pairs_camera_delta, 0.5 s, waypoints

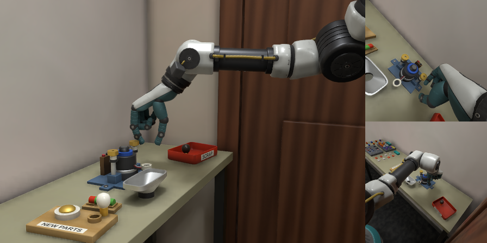R -82 43 882, 0 98 18, -99 -3 15, 14, tips 15 24 124, 15 64 124, 7 44 74, -10 40 66, -21 39 60. Base. Camera 284, 0 -98 -18

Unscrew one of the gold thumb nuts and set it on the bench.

position x=-31 y=+1 z=-10 rotation rx=+0.4 ry=+0.0 rz=+0.0 grip=+4 thumb thumb_x=+0 thumb_y=+0 thumb_z=+0 index index_x=-1 index_y=+8 index_z=+1 middle middle_x=+0 middle_y=+0 middle_z=+0 ring ring_x=+0 ring_y=+0 ring_z=+0 little little_x=+0 little_y=+0 little_z=+0 | base forward=+0 left=+0 turn_left=+0.1
